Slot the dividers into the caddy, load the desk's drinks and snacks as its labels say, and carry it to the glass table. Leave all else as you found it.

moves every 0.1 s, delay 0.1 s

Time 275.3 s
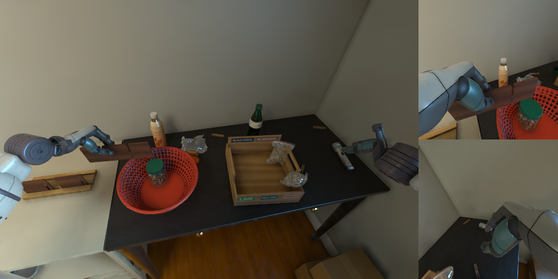C544 R635633375478572566595500531030t521533653i530583654m506584655e664584222 L408643380544588518509515402000t522455653i530434654m506434654e350615238 E512544

L558498498498500502500t503478492m500506498
R496489501499496499500 L558498499498500502500
R488470502497489498500 L558498499498500502500e525525526
R483457503495484496500 L558498499498500501500
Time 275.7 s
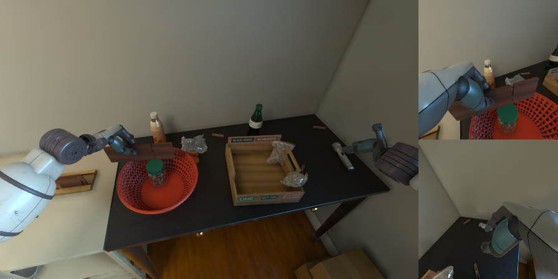C544 R634630375476573565594500535030t521533653i530583654m506584655e664582222 L432642380542590515509513401000t522454653i530434654m506434655e358624248 E512544

R481457503494482495500 L558498499498500501500
R480466503494482495500 L557499499498500502500
R480474503495482495500e503484506 L558498499
R481482503495482495500e502487507 L558498499499500501500
